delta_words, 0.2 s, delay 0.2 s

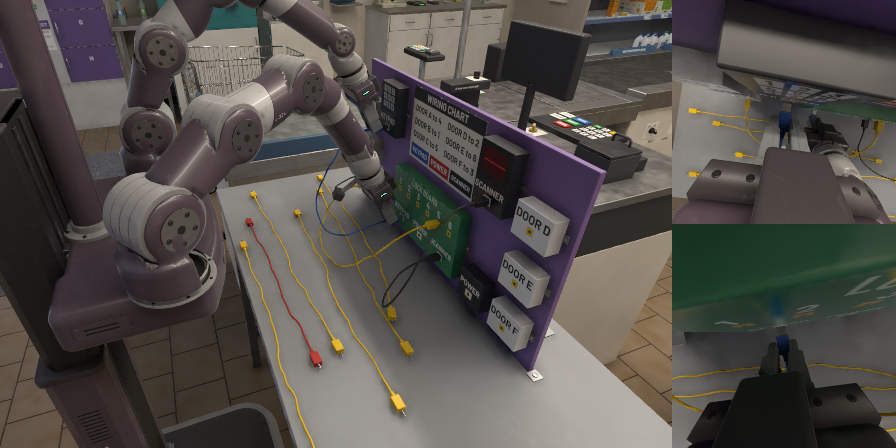R 133 591 938, 39 91 15, 36 0 -93, 16. L 91 386 1040, 39 91 15, 36 1 -93, 16. Base. Camera 1537, 0 55 84, 100 0 0

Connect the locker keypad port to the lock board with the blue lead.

R right 7 away 3 tipaway 0 close 16 L right 8 away 3 tipaway 0 close 16 B500500500
